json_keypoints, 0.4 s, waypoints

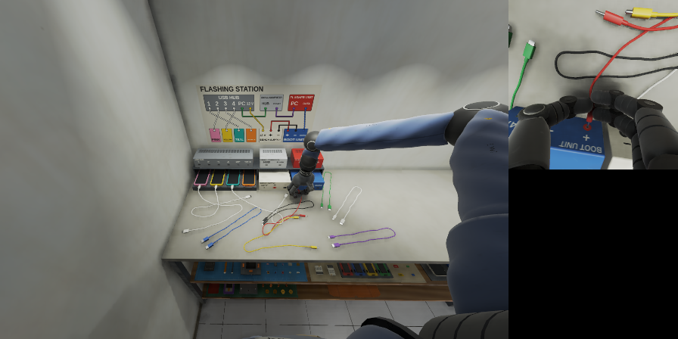R 738 -367 27, 7 -2 -100, 2 100 -1, 0, tips 0 -12 159, 15 5 158, -15 10 160. Base. Camera 140 -21 760, 75 -11 -65, -15 -99 0
{"arm": {"points": [730.0, -365.1, 147.1, 738.1, -376.9, 27.5, 738.5, -356.9, 27.2], "thumb": [0.0, -12.2, 158.5], "index": [15.2, 5.4, 158.5], "middle": [-15.2, 9.8, 160.0]}, "base": [0.0, 0.0, 0.000]}

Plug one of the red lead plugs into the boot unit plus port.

{"arm": {"points": [734.1, -365.5, 144.3, 742.4, -377.3, 24.7, 742.7, -357.3, 24.5], "thumb": [0.0, -3.4, 153.0], "index": [15.2, 1.8, 155.4], "middle": [-15.2, 1.7, 155.7]}, "base": [0.2, 0.0, 0.000]}
